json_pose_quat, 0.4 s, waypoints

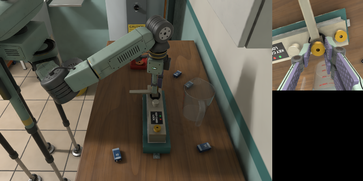R 735 -123 150, 0 0 -100, 20 98 0, 26. Base. Camera 730 -742 702, -9 73 -68, 99 10 -2
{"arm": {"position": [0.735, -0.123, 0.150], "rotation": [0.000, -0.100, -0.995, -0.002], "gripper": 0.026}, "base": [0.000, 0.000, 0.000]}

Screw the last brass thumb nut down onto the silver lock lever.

{"arm": {"rotation": [0.000, -0.456, -0.890, -0.001], "gripper": 0.021}}
